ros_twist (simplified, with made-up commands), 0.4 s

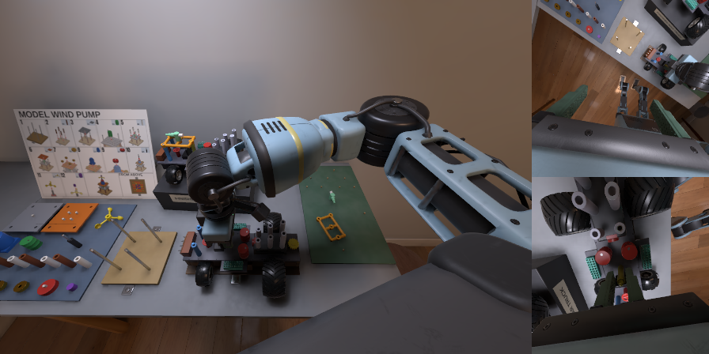R 425 -18 112, 0 -1 -100, -94 33 0, 19. L 368 225 463, 0 0 -100, 0 -100 0, 110. Base. Head -20 45. Camera 191 -28 534, 66 -24 -71, -34 -94 0

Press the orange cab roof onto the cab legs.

right_twist: {linear: {x: 0.000, y: -0.001, z: 0.019}, angular: {x: 0.00, y: 0.00, z: 0.00}}
right_gripper: {position: 0.019}
left_twist: {linear: {x: 0.000, y: 0.000, z: 0.000}, angular: {x: 0.00, y: 0.00, z: 0.00}}
left_gripper: {position: 0.110}
cmd_vel: {linear: {x: 0.000, y: 0.000}, angular: {z: 0.000}}
head: {pan: 0.00, tilt: 0.00}
